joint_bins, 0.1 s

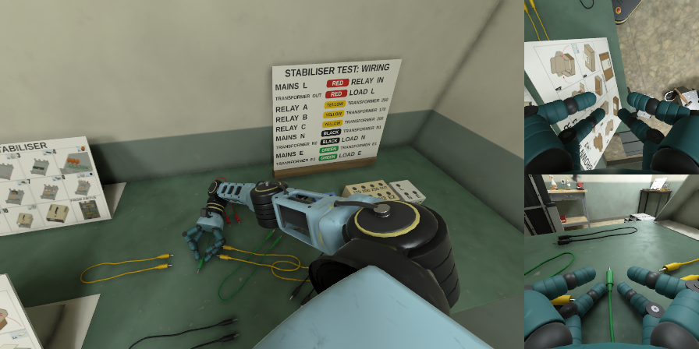R joints 54 16 -78 20 136 -105 -41, 433 -118 26, -54 79 -28, 83 56 0, 33, tips 19 -24 109, 19 24 109, -19 15 131, -19 -16 131. L joints 132 63 -118 98 110 -98 -16, 461 334 330, 0 0 -100, -67 74 0, 32, tips 19 24 109, 19 -24 109, -19 -17 131, -19 16 131. Torso joints 772. Base. Head -46 44. Camera 113 -57 627, 50 -52 -69, -72 -70 0

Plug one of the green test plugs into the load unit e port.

129 125 128 122 127 126 126 74 128 128 128 128 128 128 128 128 128 128 128 128 128 128 128 127 128 128 128 73 128 128 128 128 128 128 128 128 128 128 128 128 128 128 128 128 128 128
